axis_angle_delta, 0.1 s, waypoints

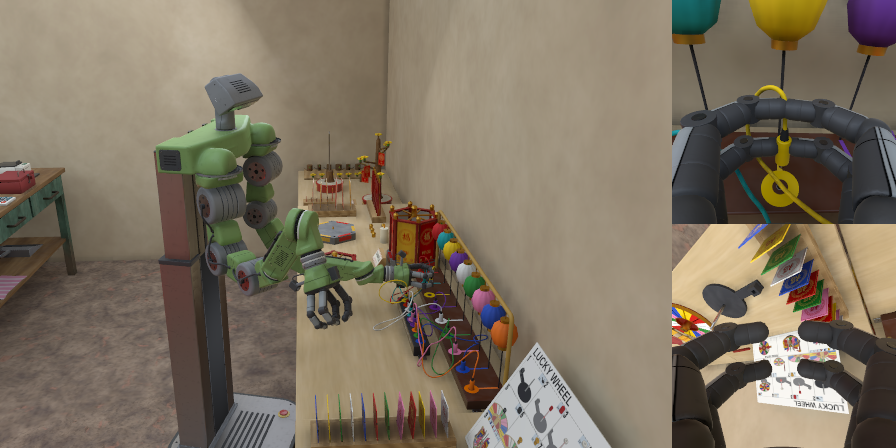R 491 -545 302, 40 -34 -85, 33 92 -21, 22, tips 18 -19 131, 18 19 130, -18 19 131, -18 -19 131. L 700 209 103, 98 20 -5, 20 -98 4, 0, tips 18 5 128, 18 -4 129, -18 -11 128, -18 11 128. Base. Camera 738 -1773 1019, -18 92 -34, 98 19 0

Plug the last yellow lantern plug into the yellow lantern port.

right position: 0.0 0.0 0.0; rotation: -0.45 0.74 0.49 0.7; gripper: 2.2; thumb: 0.0 0.0 0.0; index: 0.0 0.0 0.0; middle: 0.0 0.0 0.0; ring: 0.0 -0.1 0.0
left position: 0.1 0.0 -1.3; rotation: -0.85 0.41 0.34 0.1; gripper: 0.0; thumb: 0.0 -2.0 -1.7; index: 0.0 3.0 -2.9; middle: 0.0 3.1 -2.6; ring: 0.0 -3.1 -2.6
base: 0.0 0.0 0.0
